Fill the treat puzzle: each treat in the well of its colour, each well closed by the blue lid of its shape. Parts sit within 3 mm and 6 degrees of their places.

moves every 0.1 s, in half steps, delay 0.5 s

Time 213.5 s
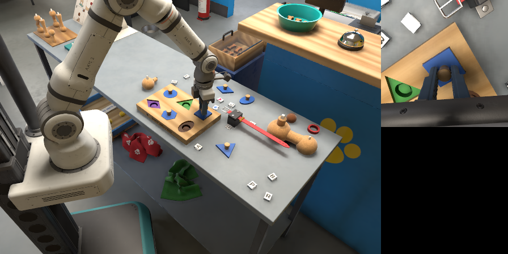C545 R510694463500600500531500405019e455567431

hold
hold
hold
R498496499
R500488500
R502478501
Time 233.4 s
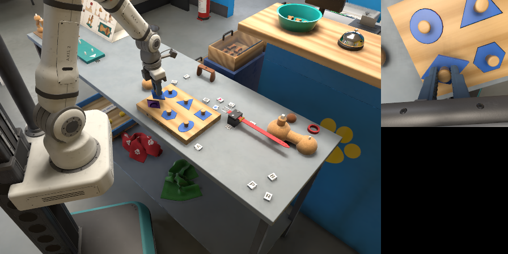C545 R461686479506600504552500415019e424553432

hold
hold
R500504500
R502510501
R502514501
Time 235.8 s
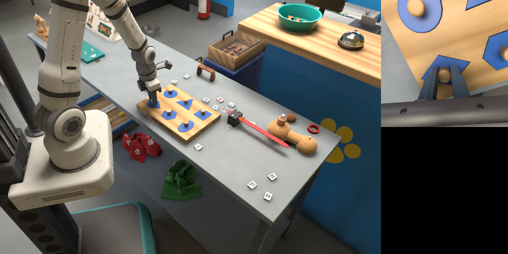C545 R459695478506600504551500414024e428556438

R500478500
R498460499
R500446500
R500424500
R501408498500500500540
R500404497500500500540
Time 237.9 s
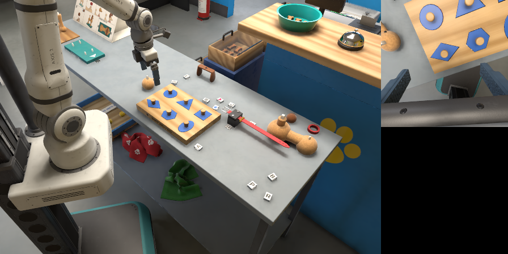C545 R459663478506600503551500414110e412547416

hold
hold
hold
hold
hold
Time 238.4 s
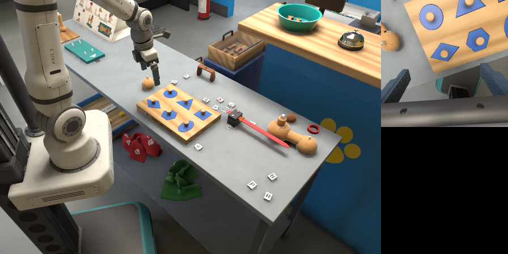C545 R459663478506600503551500414110e412547416

hold
hold
hold
hold
hold
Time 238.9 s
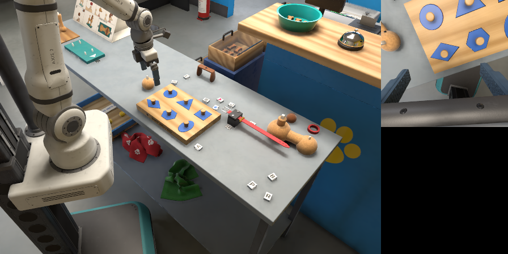C545 R459663478506600503551500414110e412547416

done
